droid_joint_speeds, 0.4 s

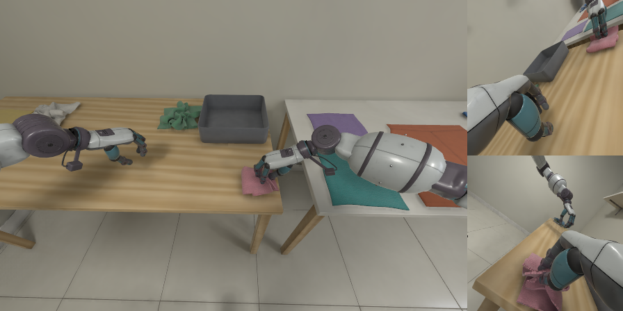R joints 82 58 -76 107 120 -47 -71, 592 -118 829, -1 33 -95, -5 94 33, 1, tips 19 43 154, 32 62 155, 6 67 155. L joints 114 83 -105 119 76 -30 -2, 637 364 905, 17 0 -98, -75 64 -13, 31, tips 22 -33 153, 30 -84 154, 6 -84 154. Torso joints 441. Base. Head 0 49. Camera 213 0 1394, 66 0 -75, 0 -100 0

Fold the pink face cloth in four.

[-0.04, -0.04, 0.06, -0.11, 0.14, -0.14, -0.19, 1.00, 0.000, 0.000, 0.000, 0.000, 0.000, 0.000, 0.000, 0.000, 0.000, 0.00, 0.00, 0.00, 0.00, 0.00, 0.00, 0.00, 0.74, 0.000, 0.000, 0.000, 0.000, 0.000, 0.000, 0.000, 0.000, 0.000, 0.000, 0.000, 0.000, 0.000, 0.00, 0.00]
